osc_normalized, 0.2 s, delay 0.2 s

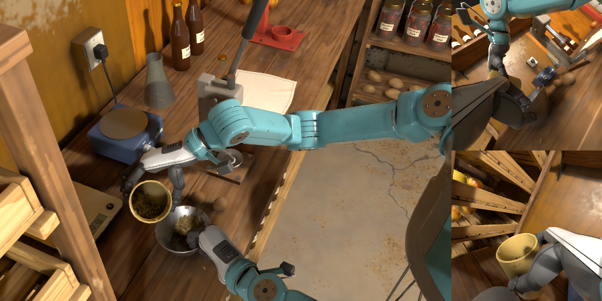R 648 -346 149, 39 20 -90, 87 -39 29, 71, tips 16 4 124, 21 90 125, 4 90 125. L 572 -277 45, 26 -57 -78, -27 73 -63, 3, tips 16 -36 124, 21 -53 126, 4 -53 125. Camera 703 201 826, -26 -65 -71, -93 36 1

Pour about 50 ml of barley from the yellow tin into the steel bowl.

[0.113, 0.102, -0.040, 0.209, -0.039, -0.056, -0.18, 0.000, 0.000, 0.000, 0.000, 0.000, 0.000, 0.000, 0.000, 0.000, -0.009, 0.022, 0.062, 0.000, 0.000, 0.000, 0.29, -0.006, 0.068, 0.003, 0.000, -0.064, -0.001, 0.001, -0.066, 0.000]
